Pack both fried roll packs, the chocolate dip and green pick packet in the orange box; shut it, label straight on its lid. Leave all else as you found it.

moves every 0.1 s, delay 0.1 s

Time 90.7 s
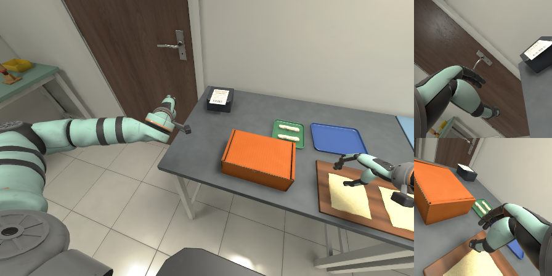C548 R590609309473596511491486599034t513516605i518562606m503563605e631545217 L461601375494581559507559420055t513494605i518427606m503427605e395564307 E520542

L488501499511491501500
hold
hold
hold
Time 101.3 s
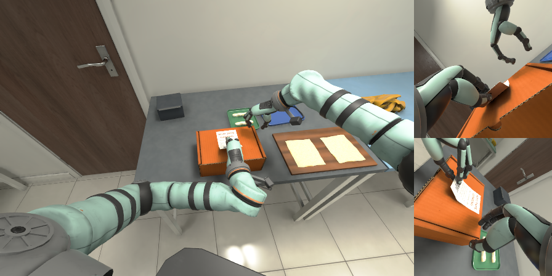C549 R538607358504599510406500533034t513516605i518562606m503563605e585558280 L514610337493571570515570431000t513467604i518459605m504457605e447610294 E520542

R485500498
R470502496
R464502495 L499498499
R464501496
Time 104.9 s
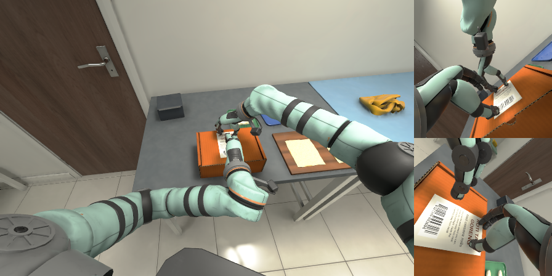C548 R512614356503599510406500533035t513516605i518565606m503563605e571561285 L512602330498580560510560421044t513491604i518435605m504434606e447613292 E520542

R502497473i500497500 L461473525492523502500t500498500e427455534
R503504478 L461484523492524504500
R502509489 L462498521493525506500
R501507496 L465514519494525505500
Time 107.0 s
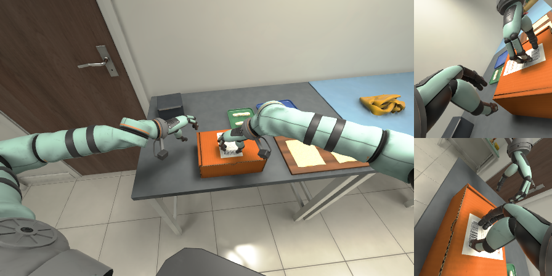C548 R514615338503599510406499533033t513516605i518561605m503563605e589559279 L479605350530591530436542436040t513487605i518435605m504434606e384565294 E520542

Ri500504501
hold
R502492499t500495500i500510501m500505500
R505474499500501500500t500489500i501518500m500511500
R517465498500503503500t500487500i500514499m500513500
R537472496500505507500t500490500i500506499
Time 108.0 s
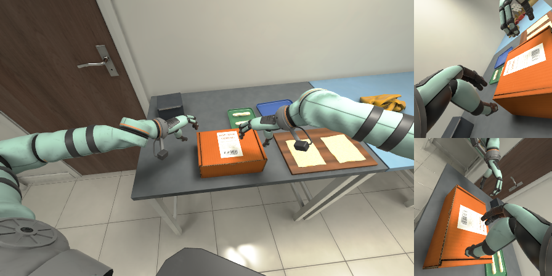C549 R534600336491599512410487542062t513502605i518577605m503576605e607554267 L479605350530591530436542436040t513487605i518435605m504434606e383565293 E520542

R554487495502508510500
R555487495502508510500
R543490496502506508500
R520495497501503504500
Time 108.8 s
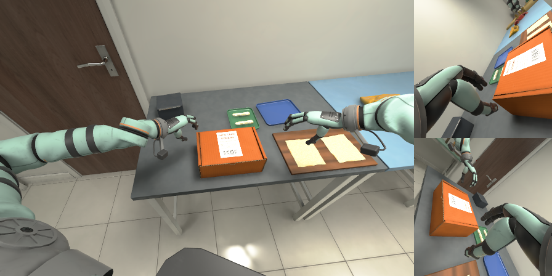C549 R562594334474595518422469554062t513502605i518577605m503576605e621559248 L479605350530591530436542436040t513487605i518435605m504434606e383565293 E520542

hold
hold
hold
hold
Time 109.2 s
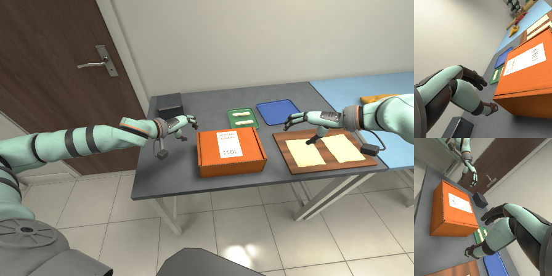C549 R562594334475595517422469554062t513502605i518577605m503576605e621559249 L479605350530591530436542436040t513487605i518435605m504434606e383565293 E520542

hold
hold
hold
hold
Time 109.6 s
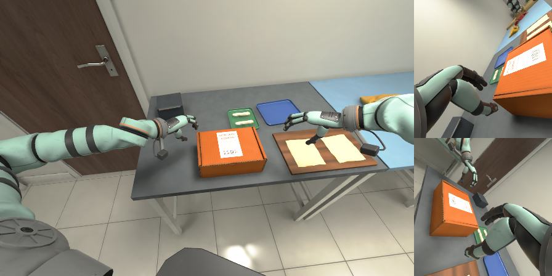C549 R562594334475595517422469554062t513502605i518577605m503576605e621559249 L479605350530591530436542436040t513487605i518435605m504434606e383565293 E520542

hold
hold
hold
hold
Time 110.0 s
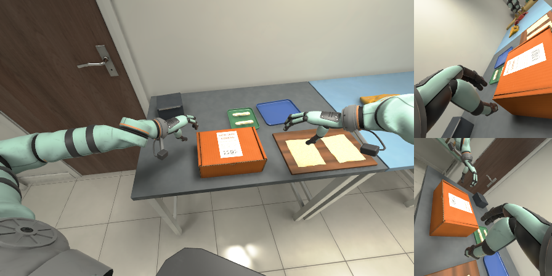C549 R562594334475595517422469554062t513502605i518577605m503576605e621559249 L479605350530591530436542436040t513487605i518435605m504434606e383565293 E520542

done
